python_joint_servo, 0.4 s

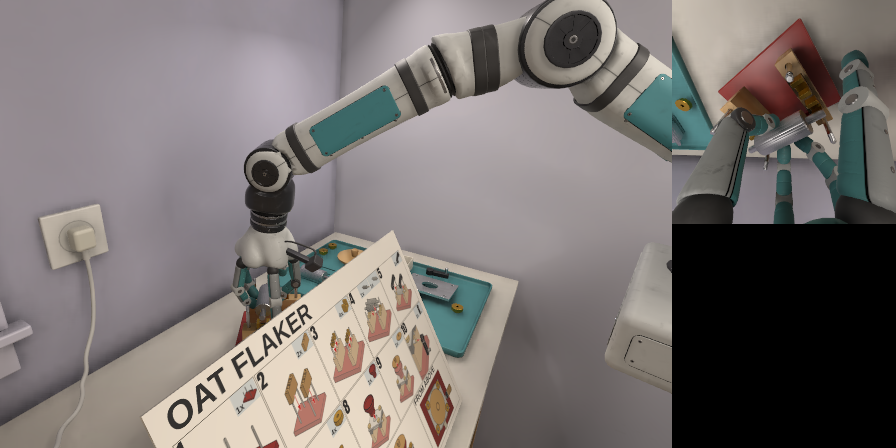R joints -34 52 70 -6 52 -11, 652 370 886, 13 -1 -99, 67 74 9, 27, tips 0 -22 147, 96 -31 142, 12 17 146, -12 17 146, -89 -29 145. Torso joints 661. Base. Camera 166 722 1259, 62 -70 -36, -73 -68 4
arm.servo_j([-0.585, 0.905, 1.215, -0.098, 0.912, -0.190])
arm.gripper.move(0.027)
arm.move_thumb(0.000, -0.022, 0.147)
arm.move_index(0.096, -0.031, 0.142)
arm.move_middle(0.012, 0.017, 0.146)
arm.move_ring(-0.012, 0.017, 0.146)
arm.move_little(-0.089, -0.029, 0.145)
torso.move(0.661)
base.move(0.000, 0.000, 0.000)

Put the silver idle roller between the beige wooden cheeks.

arm.servo_j([-0.581, 0.905, 1.222, -0.081, 0.900, -0.220])
arm.gripper.move(0.012)
arm.move_thumb(0.000, 0.000, 0.134)
arm.move_index(0.096, -0.031, 0.143)
arm.move_middle(0.009, 0.000, 0.137)
arm.move_ring(-0.010, -0.001, 0.137)
arm.move_little(-0.090, -0.029, 0.145)
